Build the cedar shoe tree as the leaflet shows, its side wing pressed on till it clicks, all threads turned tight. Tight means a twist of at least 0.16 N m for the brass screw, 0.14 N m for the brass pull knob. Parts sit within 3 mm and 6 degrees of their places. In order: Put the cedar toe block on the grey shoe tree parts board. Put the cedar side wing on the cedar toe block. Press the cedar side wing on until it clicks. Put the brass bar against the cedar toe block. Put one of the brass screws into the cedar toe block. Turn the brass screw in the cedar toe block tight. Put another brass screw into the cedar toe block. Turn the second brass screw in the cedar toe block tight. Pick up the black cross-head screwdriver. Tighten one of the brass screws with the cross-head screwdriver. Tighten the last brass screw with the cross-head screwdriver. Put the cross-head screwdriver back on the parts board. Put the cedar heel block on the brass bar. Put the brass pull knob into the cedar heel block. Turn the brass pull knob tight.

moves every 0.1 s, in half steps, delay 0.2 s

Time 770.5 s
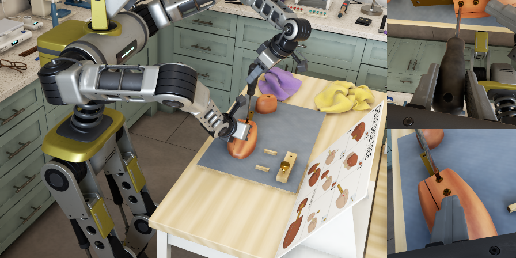C533 R548702567548552571583500444000e496623485 L551665580458585532439500421032e534606620

L502514503500518500500
L502514503500514500500
hold
hold
L502510503500498500500
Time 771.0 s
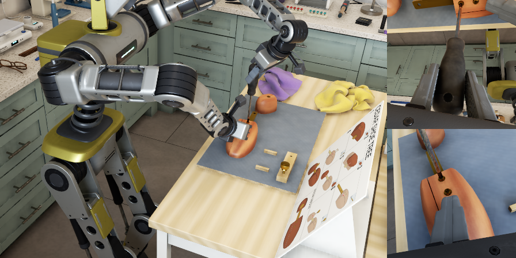C533 R548702567548552571583500444000e496623485 L551665580462585537431500428032e534605619

L501504502500492500500
L501494502501492502500
L501482502500496500500
L505476501496502498500
R502508499 L512484500493510492500
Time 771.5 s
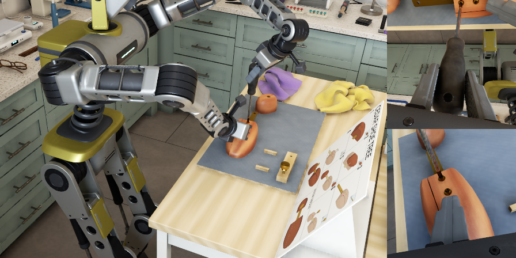C533 R548702567547552571583500444000e496623485 L551663580461585535434500425032e534605620

R502494499 L527510498483522482500
R500476496497500502500 L541536495468534472500
R490462478490500506500 L547546494459542468500
R476462451480500514500 L546546492455544470500e492516570
R463466420466500522500 L544546488453544474500
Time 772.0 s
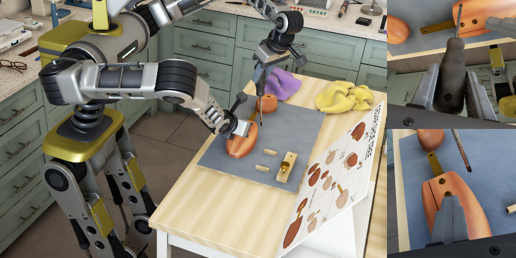C533 R547698565546556569583500444000e494616484 L559668579485597521418500443032e532605629

R451472395457500529500 L544548488452544477500
R443474381452500533500 L541546488450544481500
R442472376450500534500 L540544486448544486500
R441470375448500535500e443448477 L538544485447544492500
R440470376449500536500e451472468 L535542489447544496500
